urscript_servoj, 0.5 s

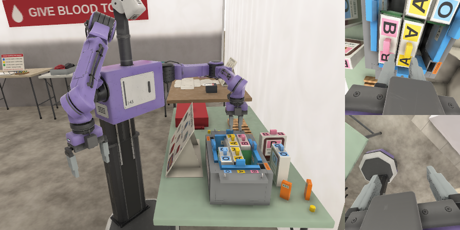R joints 157 -14 -37 124 48 -58 -39, 374 -406 323, 0 0 -100, 0 -100 0, 94. L joints 90 60 87 104 -57 -106 28, 501 271 248, 0 1 -100, -77 -64 0, 31. Torso joints 780. Base. Camera 1016 -671 724, -66 66 -36, 72 69 -5
servoj([2.7404, -0.2403, -0.6488, 2.1645, 0.8410, -1.0112, -0.6819]) # right
rq_move(0) # right
servoj([1.5673, 1.0391, 1.5215, 1.8107, -1.0004, -1.8543, 0.4809]) # left
rq_move(172) # left
set_torso([0.780])
set_base([0.000, 0.000, 0.0000])

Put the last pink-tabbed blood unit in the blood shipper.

servoj([2.7459, -0.2438, -0.6509, 2.1615, 0.8395, -1.0219, -0.6749]) # right
servoj([1.5602, 1.0510, 1.5527, 1.4425, -0.9748, -1.8841, 0.1339]) # left
rq_move(109) # left
set_torso([0.777])
set_base([0.000, 0.000, -0.0002])
